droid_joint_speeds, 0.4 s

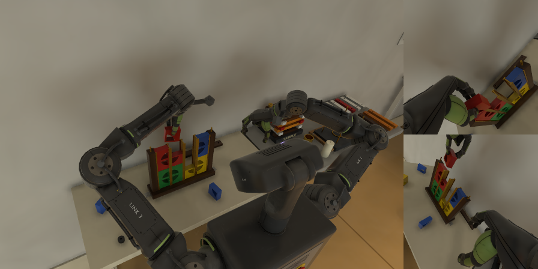R joints 134 75 -101 125 100 -75 27, 385 -254 1052, 1 1 -100, 90 43 1, 70, tips 15 4 125, 24 89 126, 6 89 126, -10 40 66, -21 39 60. L joints 123 23 -92 92 87 -85 57, 504 45 1103, 1 10 -100, -98 18 1, 18, tips 15 -29 124, 24 -62 125, 6 -62 125, -10 -42 56, -22 -42 51. Torso joints 318. Base. Camera -190 346 1736, 64 -40 -66, -49 -87 5

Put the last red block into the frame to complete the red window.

[0.00, -0.01, 0.00, 0.00, 0.00, 0.00, 0.01, 0.27, 0.000, 0.000, 0.000, 0.000, 0.000, 0.000, 0.000, 0.000, 0.000, 0.000, 0.000, 0.000, 0.000, 0.000, 0.000, -0.01, -0.28, -0.17, -0.17, -0.08, -0.09, 0.42, 0.96, 0.000, 0.000, 0.000, 0.000, 0.000, 0.000, 0.000, 0.000, 0.000, 0.000, 0.000, 0.000, 0.000, 0.000, 0.000, -0.001, 0.000, 0.000, 0.000]
